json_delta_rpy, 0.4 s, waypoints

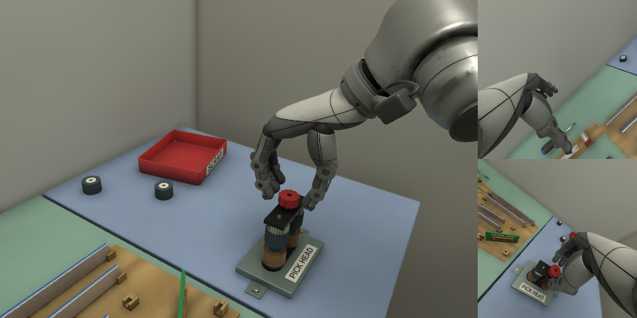R 508 -264 963, 0 0 -100, 98 19 0, 35, tips 14 25 134, 25 76 135, 6 77 135, -11 77 131. L 648 183 1101, 0 0 -100, -100 0 0, 104, tips 9 10 133, 25 -112 135, 6 -113 135, -11 -113 131. Base. Camera 302 77 1220, 58 -67 -48, -74 -67 5

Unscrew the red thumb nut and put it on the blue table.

{"right": {"position": {"x": 0.9, "y": 0.4, "z": -0.3}, "rotation": {"roll": -0.1, "pitch": 0.0, "yaw": -0.1}, "grip": 0.27, "thumb": {"thumb_x": 1.0, "thumb_y": 5.5, "thumb_z": 0.0}, "index": {"index_x": 0.0, "index_y": -5.0, "index_z": 0.0}, "middle": {"middle_x": 0.0, "middle_y": -5.0, "middle_z": 0.0}, "ring": {"ring_x": 0.0, "ring_y": -5.0, "ring_z": 0.0}}, "left": {"position": {"x": 0.7, "y": 0.2, "z": -0.4}}, "base": {"forward": 0.1, "left": 0.0, "turn_left": 0.0}}
